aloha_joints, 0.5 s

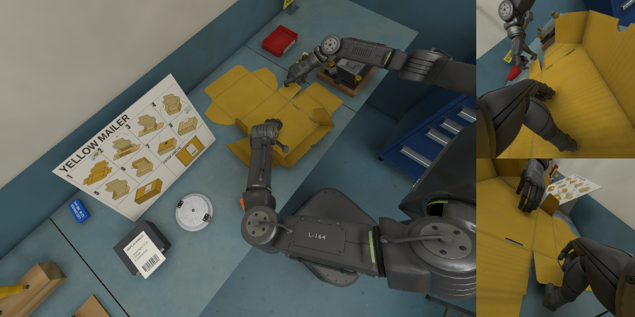R joints 49 31 -52 58 95 -55 -64, 609 -171 30, 7 15 -99, 41 89 17, 31, tips 11 9 91, 13 67 91, 5 37 62, -8 34 55, -18 33 50. L joints 52 34 -76 87 77 -44 -28, 506 53 13, 2 -3 -100, -33 94 -3, 81, tips 12 10 103, 17 -89 104, 3 -89 106, -10 -90 102, -23 -88 86. Torso joints 731. Base. Camera 287 426 800, 29 -24 -93, -69 -73 -3
[0.906, 0.602, -1.325, 1.517, 1.337, -0.764, -0.491, 1.00, 0.012, 0.010, 0.103, 0.017, -0.089, 0.104, 0.003, -0.089, 0.106, -0.010, -0.090, 0.102, -0.023, -0.088, 0.086, 0.849, 0.544, -0.901, 1.005, 1.661, -0.958, -1.123, 0.38, 0.011, 0.009, 0.091, 0.013, 0.067, 0.091, 0.005, 0.037, 0.062, -0.008, 0.034, 0.055, -0.018, 0.033, 0.050, 0.731, 0.000, 0.000, 0.000]

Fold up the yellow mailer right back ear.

[0.907, 0.576, -1.341, 1.472, 1.336, -0.783, -0.499, 1.00, 0.010, 0.006, 0.103, 0.017, -0.089, 0.104, 0.002, -0.089, 0.107, -0.010, -0.090, 0.102, -0.023, -0.088, 0.086, 0.837, 0.566, -0.857, 1.061, 1.703, -0.963, -1.122, 0.30, 0.016, 0.014, 0.089, 0.014, 0.068, 0.092, 0.005, 0.037, 0.062, -0.008, 0.034, 0.055, -0.018, 0.033, 0.050, 0.730, 0.000, 0.000, 0.000]
